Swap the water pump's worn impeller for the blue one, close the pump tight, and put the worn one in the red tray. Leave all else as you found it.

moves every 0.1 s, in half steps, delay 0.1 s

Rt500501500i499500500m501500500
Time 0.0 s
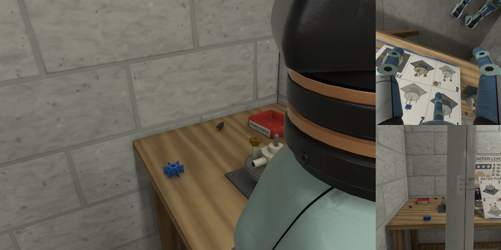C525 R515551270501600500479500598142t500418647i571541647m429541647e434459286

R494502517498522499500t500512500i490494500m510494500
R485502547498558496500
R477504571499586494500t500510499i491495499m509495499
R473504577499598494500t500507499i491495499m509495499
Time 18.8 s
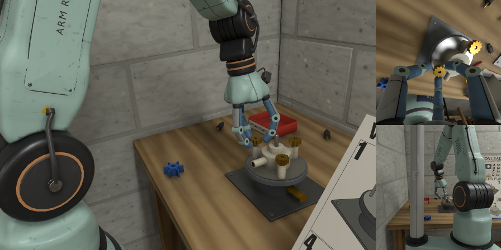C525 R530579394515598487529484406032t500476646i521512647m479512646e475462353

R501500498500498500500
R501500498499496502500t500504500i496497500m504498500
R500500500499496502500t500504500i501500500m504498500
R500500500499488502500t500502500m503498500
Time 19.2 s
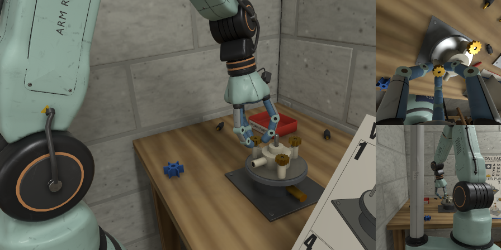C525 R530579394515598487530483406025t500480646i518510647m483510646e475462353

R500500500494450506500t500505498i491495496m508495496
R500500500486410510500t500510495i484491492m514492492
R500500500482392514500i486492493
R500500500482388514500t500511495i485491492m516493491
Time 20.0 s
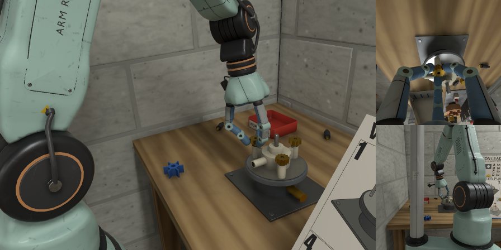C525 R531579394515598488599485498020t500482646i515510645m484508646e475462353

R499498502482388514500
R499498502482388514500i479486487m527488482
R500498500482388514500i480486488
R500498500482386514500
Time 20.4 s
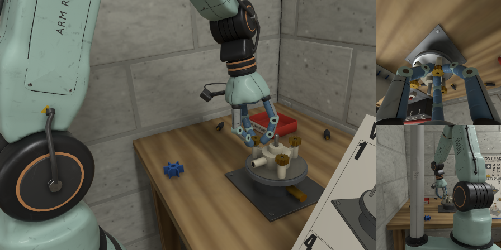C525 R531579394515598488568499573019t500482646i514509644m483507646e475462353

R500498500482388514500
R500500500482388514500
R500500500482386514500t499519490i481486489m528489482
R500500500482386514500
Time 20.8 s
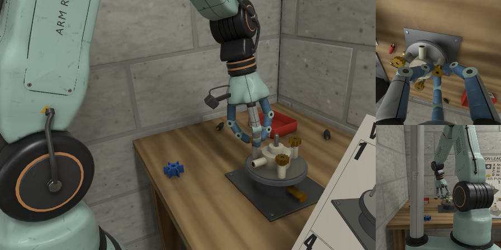C525 R530579394515598488490513599019t500482646i514509644m483507646e475462353

R500500500482388514500
R500500500482386514500t499520488m526489483
R498500499482388514500
R498500499483386513500t499520489i477489487m523488485
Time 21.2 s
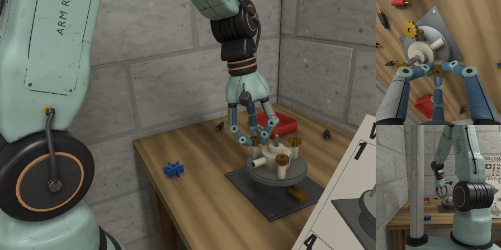C525 R531579394514598488419519556019t500481646i517507645m486508645e475462353

R498500499483386513500
R499498497483386513500
R501498498482388514500t499520489i475489486m521488487
R501500498483396513500
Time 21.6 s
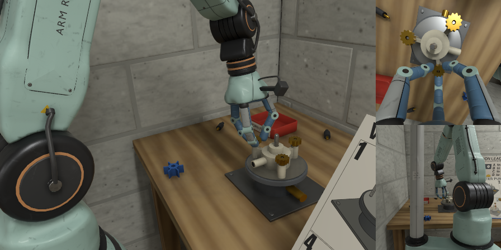C525 R530579394515598488407509463019t500482646i517507646m487508644e475462353

R500500500490434508500
Ri475487484m521487487
Rt499517491i477489486m518488489
Rt499513494i482492490m514491493
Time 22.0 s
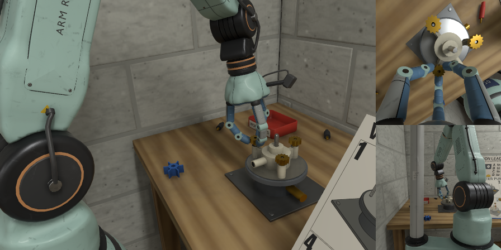C525 R530579394515598488429502430019t500482645i517508647m486508644e475462353

Rt500510496i486494493m511493495
R500498500t500504499i495498498m504497499
R500494500501506498500t500499500i501500500m499500500
R499488502506544494500t500497500i503501500m498501500
R496482502512586489500t500497499i503501499m498501499
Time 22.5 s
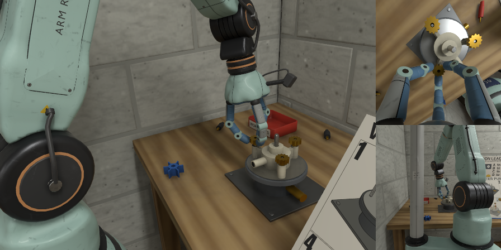C525 R530578394515598488424503435023t500480646i519509647m484509646e474462352

R499486502516604486500m499501499
R500494500516608486500t500499500i502502500m498501500
R500500500516608486500t500498501i501502500m497502501
R500500500516608486500i500502500m497502502
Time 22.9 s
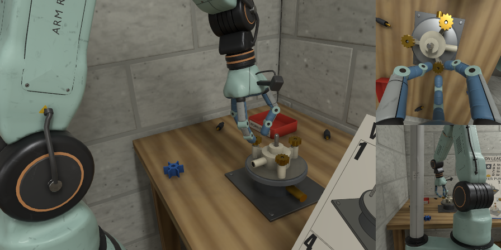C525 R530576394515598488401515507028t500478646i521510647m483510645e473462351

R500500500516606486500m497501501
R500500500516608486500t500499500m498501501
R500500500516608486500
R500500500516608486500
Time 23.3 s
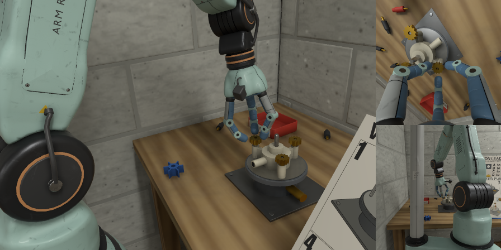C525 R530576394515598488439519577032t500476646i521512646m480512646e473462351

R500500500517608485500
R500500500517608485500
R500500500516606486500
R500500500516608486500
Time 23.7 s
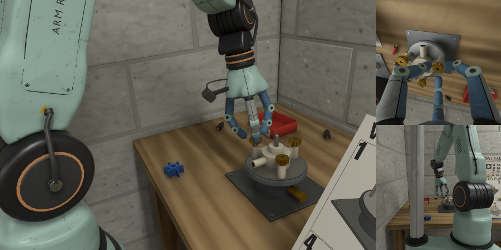C525 R530576394515598488515510598032t500476646i521512646m479512646e473461351

R502500501516608486500
R500500500517608485500
R500504500518610486500
R501508498518610486500
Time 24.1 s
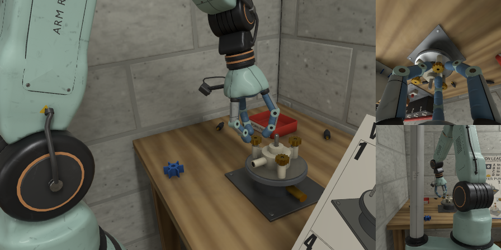C525 R530576394515598487582495557032t500476646i521512646m479512646e473462352

R502514497516608486500
R501516498515600488500
R500510500510562492500
R500502500505522496500
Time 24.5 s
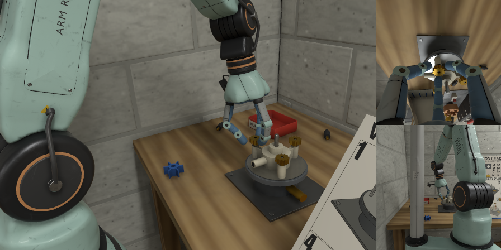C525 R530578394514598487598484485032t500476646i521512646m479512646e474462353

R500500500501504498500
hold
hold
R500500500500496500500t500504500i496498500m504497500
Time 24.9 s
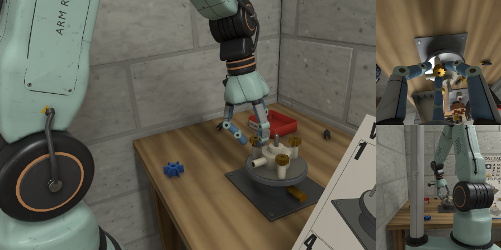C525 R530579394515598488597483480032t500476646i521512646m479512646e475462353

R500500500499496502500
R501500498499496502500t500504500i496498500m504497500
R502500501499488502500t500504500i496498500m501500500
R500500500492450505500t500504500i496498500m500501500
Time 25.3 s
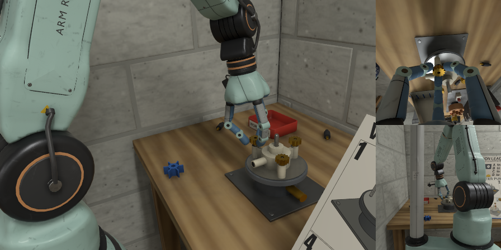C525 R531579394515598487597483484024t500480646i518510647m482510647e475462353

R500500500486412510500t500504498i493496497m508496496
R500500500483392515500t500510495i487492492m517491491
R500500500483390515500t500516492i480487487m524487486
R500498500483388515500t500518490i478486485m526486484
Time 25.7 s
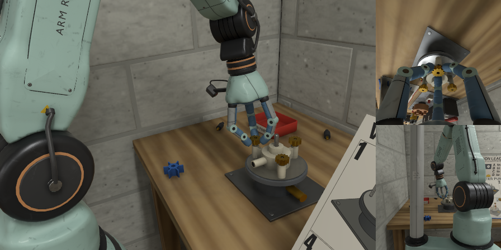C525 R531579394515598488588493547021t500482646i515509646m483509646e475462353

R500498500482388514500t500519489i477486485m526486483
R500498500482388514500
R500498500483390515500i478487485
R500498500483388515500t500520489
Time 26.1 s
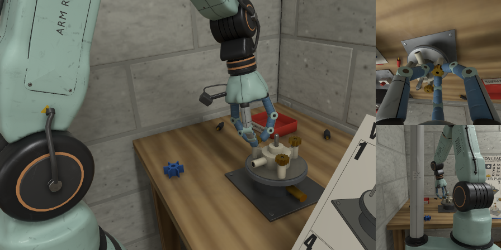C525 R530579394515598488524509597020t500482646i514508645m484508646e475462353

R500498500483388513500
R500498500483388513500
R500498500483390515500i478487486m524488486
R500498500487388518500
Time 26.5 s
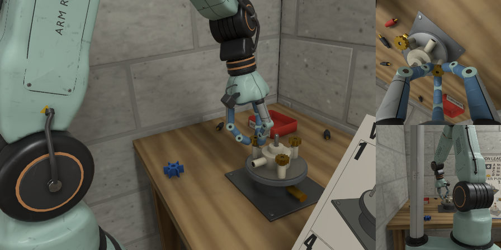C525 R530579394514598488436518574019t500481646i515508645m485507645e475462352

R500498500491390518500
R501498498498390522500
R502498497504390524500t500521488i476488484m522488487
R502500497506388520500
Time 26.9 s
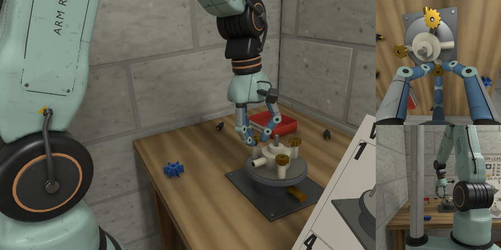C525 R531578394506600496400506503019t500482646i516507646m486509645e475462351

R501498498506394513500i475488484m521485486
R500494500503434507500
R500488500
R500478500t500516491i478489486m519486487
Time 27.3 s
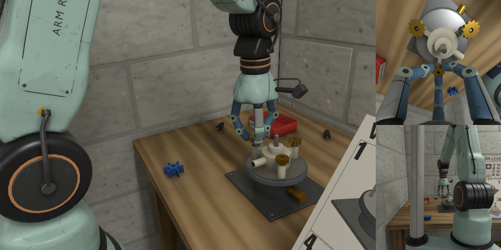C525 R531577394501600500411501454019t500483645i516508646m485509646e476462350

R500470500500500500500t500513493i483492490m515489491
R500460500
R500456500
R500470500
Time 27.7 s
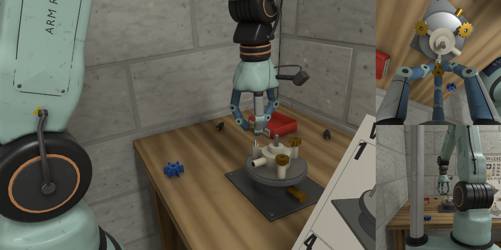C525 R531570394501600500411501454020t500482645i515508646m484509646e473461348

hold
hold
R500500500
R497498501500504500500
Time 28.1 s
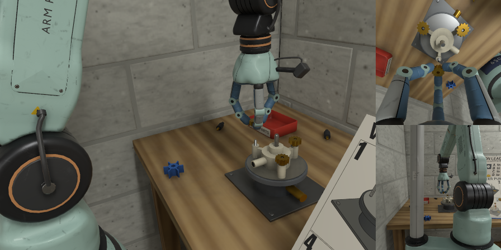C525 R531568394501600500411501454020t500482645i515508646m484509646e472460347

R489494507500530500500
R480492513500558500500
R470500521500584500500t500515493i482490490m517488490
R465514525500602500500t500517492i480489488m519487488
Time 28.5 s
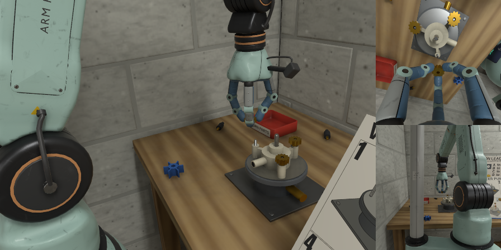C525 R528567396501600500402501482020t500482645i515508646m484509646e471460347

R461524528500610500500t500519490i477488485m522486486
R460528527500612500500i476487484m523485484
R461532528503612499500
R461540528503612499500m523485485
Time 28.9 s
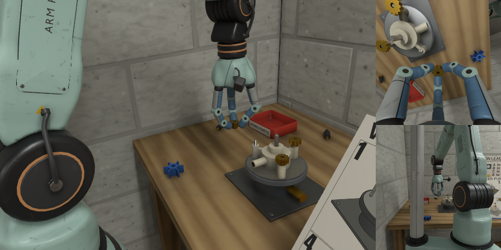C525 R519572402501600500419501559019t500482645i515508645m484508646e470460349

R462548526502610501500
R462556526502610501500
R461560528500612500500
R462564526500606500500
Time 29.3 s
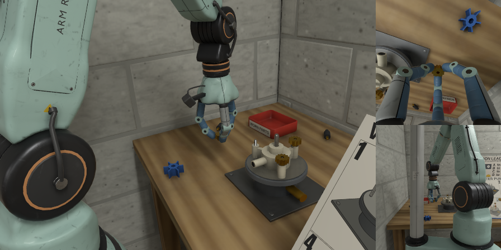C525 R510585408501600500499500600019t500482645i515508645m484508646e473463356

R472570518503578499500
R485570509503544499500
R493556503502520501500
R497540501
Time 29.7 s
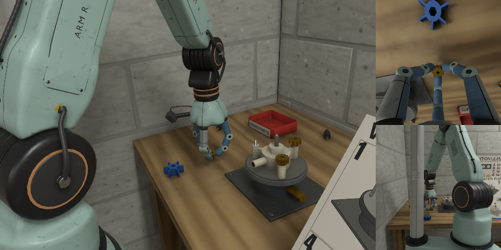C525 R506598411501600500537500593019t500482645i515508645m484508646e477466363

R500520500
Rt500514493i484490491m517490491
Ri485490491m516490491
hold
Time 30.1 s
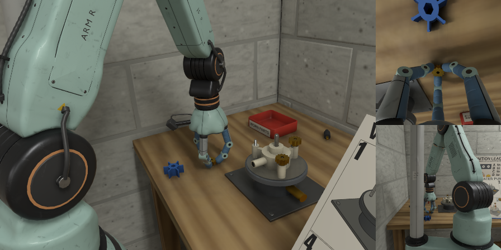C525 R506602411500600500538500592020t500482645i515508646m484508646e480469367

Rt500510495i488493493m513492493
Rt500504498i496498498m504497498
Rt500499500i501501500m499500500
Rt500497500i502502500m497501500
Rt500495500i504502500m496502500
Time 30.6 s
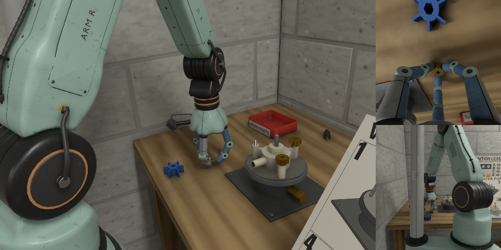C525 R506601411500600500538499592022t500481646i516509646m483509646e480469366

Rt500493500i506504500m494504500
hold
Rt500497501
hold
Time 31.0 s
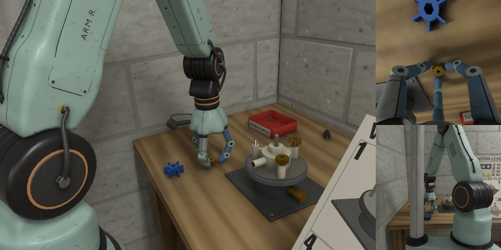C525 R506601411500600500538499592035t500474646i522512646m477512646e480469366

Rm500501500
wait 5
R500498500
R501492498
R501466498500504500500
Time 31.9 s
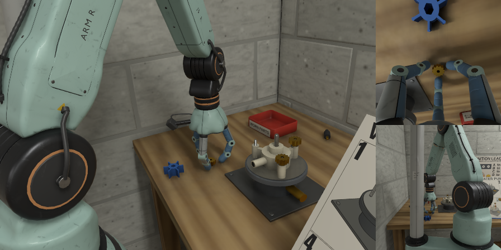C525 R506601411500600500538499592038t500473647i523513646m477514646e480469366

R504438498500512500500
R520424491499546502500
R537424483498582503500
R546430479495600504500
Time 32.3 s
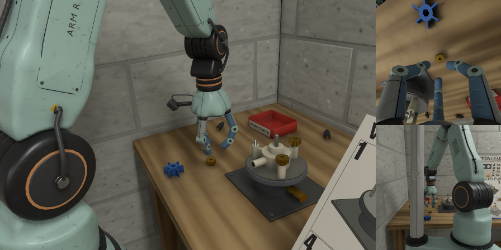C525 R509588410500600500559500581038t500473647i523513646m477514646e475464360

R549438479495606504500
R549446479493610503500
R547452478492610505500
R549460479492608502500
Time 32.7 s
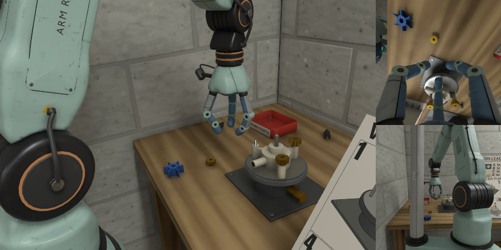C525 R519575405496600498599505513038t500473647i523513646m477514646e474462353

R550470477490606501500
R549476479490608501500
R549480479488608500500
R547484478486606500500
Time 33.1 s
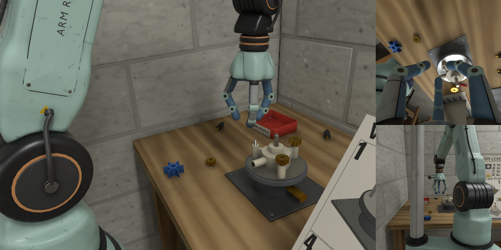C525 R530568400492600497578505437038t500473647i523513646m477514646e477463352

R547488478486606500500
R549490479485608498500
R549492479485608498500
R547494478482606498500
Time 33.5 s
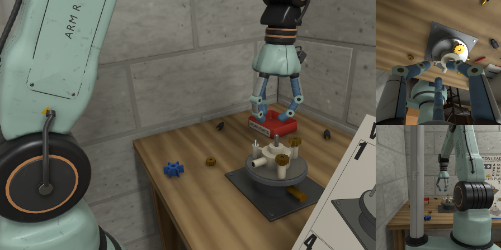C525 R540565395488599495508496400038t500473647i523513646m477514646e482466353

R546494479482604498500
R543496480482598498500
R537496483483584497500
R522498490489550498500
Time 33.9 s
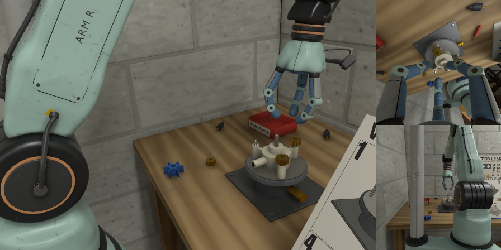C525 R550564390483598493433483427038t500473647i523513646m477514646e490470354

R507500497497518498500
hold
R500500500
hold
